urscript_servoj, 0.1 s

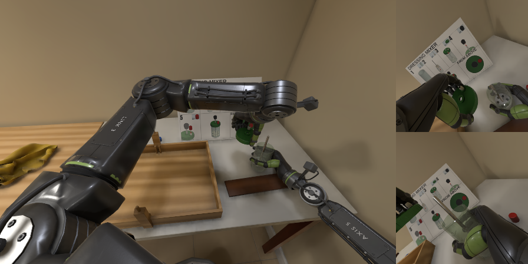R joints 50 36 -72 89 -74 3 -147, 553 16 56, 0 98 -22, 100 0 1, 38, tips 17 19 123, 20 82 127, 3 63 126, -12 72 121, -28 79 109. L joints 97 18 -86 97 62 -107 105, 518 62 178, 0 -1 -100, -83 -55 0, 68, tips 15 -8 125, 22 -91 126, 3 -91 125, -12 -86 122, -28 -87 109. Torso joints 345. Base. Head 28 41. Camera 97 39 523, 67 36 -65, 47 -88 0
servoj([0.8658, 0.6199, -1.2550, 1.5484, -1.2922, 0.0496, -2.5607]) # right
rq_move(154) # right
set_thumb([0.017, 0.019, 0.123]) # right
set_index([0.020, 0.082, 0.127]) # right
set_middle([0.003, 0.063, 0.126]) # right
set_ring([-0.012, 0.072, 0.121]) # right
set_little([-0.028, 0.079, 0.109]) # right
servoj([1.6972, 0.3218, -1.5006, 1.6897, 1.0795, -1.8746, 1.8413]) # left
rq_move(74) # left
set_thumb([0.015, -0.008, 0.125]) # left
set_index([0.022, -0.091, 0.126]) # left
set_middle([0.003, -0.091, 0.125]) # left
set_ring([-0.012, -0.086, 0.122]) # left
set_little([-0.028, -0.087, 0.109]) # left
set_torso([0.345])
set_base([0.000, 0.000, 0.0000])
set_head([0.4887, 0.7126])

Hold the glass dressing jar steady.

servoj([0.8537, 0.6150, -1.2421, 1.5429, -1.2916, 0.0599, -2.5688]) # right
rq_move(193) # right
set_thumb([0.012, 0.042, 0.118]) # right
set_index([0.021, 0.081, 0.127]) # right
set_middle([0.005, 0.043, 0.116]) # right
set_ring([-0.012, 0.070, 0.121]) # right
set_little([-0.025, 0.072, 0.109]) # right
servoj([1.8003, 0.2389, -1.5737, 1.5726, 1.1945, -1.8867, 1.9384]) # left
rq_move(113) # left
set_thumb([0.017, -0.042, 0.118]) # left
set_index([0.021, -0.070, 0.125]) # left
set_middle([0.004, -0.078, 0.124]) # left
set_ring([-0.012, -0.085, 0.122]) # left
set_torso([0.347])
set_base([0.000, 0.000, -0.0002])
set_head([0.4859, 0.7120])
